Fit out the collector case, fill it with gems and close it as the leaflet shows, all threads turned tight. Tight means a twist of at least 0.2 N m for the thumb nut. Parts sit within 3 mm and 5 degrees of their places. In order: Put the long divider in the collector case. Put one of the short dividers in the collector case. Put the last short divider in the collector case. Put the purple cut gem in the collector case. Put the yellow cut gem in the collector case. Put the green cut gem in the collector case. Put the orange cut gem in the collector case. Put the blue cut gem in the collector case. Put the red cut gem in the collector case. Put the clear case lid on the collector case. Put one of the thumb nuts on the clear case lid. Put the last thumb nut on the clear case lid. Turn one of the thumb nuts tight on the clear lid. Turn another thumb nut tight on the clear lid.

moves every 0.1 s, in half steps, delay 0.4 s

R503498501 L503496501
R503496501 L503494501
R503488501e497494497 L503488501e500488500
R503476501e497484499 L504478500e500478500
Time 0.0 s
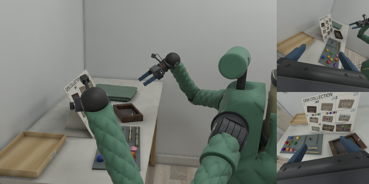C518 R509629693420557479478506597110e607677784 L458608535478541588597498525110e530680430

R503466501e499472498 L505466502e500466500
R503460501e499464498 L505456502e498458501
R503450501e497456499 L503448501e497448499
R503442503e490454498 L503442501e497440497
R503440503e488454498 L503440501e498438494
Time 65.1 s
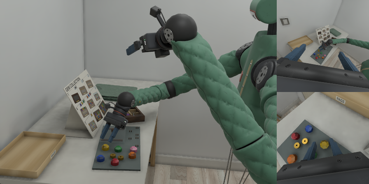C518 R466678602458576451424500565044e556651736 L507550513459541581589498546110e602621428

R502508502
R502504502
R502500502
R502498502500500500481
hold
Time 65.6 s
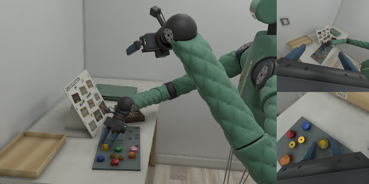C518 R466683602458576451424500565044e557653736 L507550513459541581589498546110e602621428

hold
hold
hold
hold
R502484502
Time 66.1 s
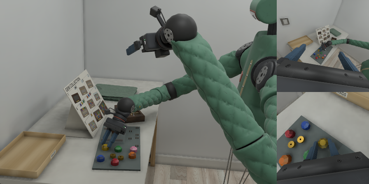C518 R466684602458576451424500565033e557653735 L507550513459541581589498546110e602621428

R502466502
R502442502
R503428504
R504424524500510500500
R507436552500522500500
R511450581500532500500
R514464603500536500500
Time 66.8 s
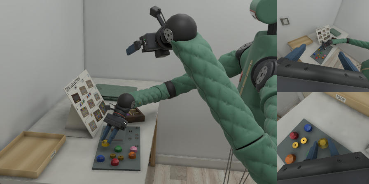C518 R466676602458576451424500565033e556651736 L507550513459541581589498546110e602621428

R519478615500538500500e544494561
R519486616500538500500e547494561
R517494617500538500500e551498560
R517498619500538500500
R519498618502536500500
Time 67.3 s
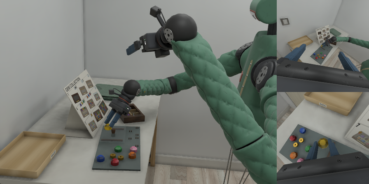C518 R469663621448576462442500581033e560647746 L507550513459541581589498546110e602621428

R520498620502538500500
R520498620500538500500
R519498618500538500500e551490546
R520498622502540500500e551486546
R522498622502540500500e551484544
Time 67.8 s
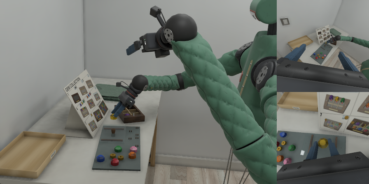C518 R473662652438576482472500596033e575645762 L507550513459541581589498546110e602622428

R521498618500538500500e550486540
R522500620500538500500e549484538
R522504620502538500500
R522504612502536500500
R520510600500532500500
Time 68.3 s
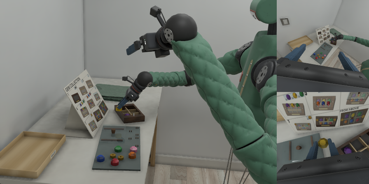C518 R479662685436576506510500600033e593641778 L507550513459541581589498546110e602622428

R517512586500528500500
R513524561500520500500
R509528537500514500500
R505528515
R503520506
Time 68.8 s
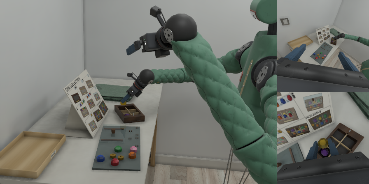C518 R483664710440577524537500593033e604638785 L507550513459541581589498546110e602622428

R502508502
R502500502
R502498502
hold
hold
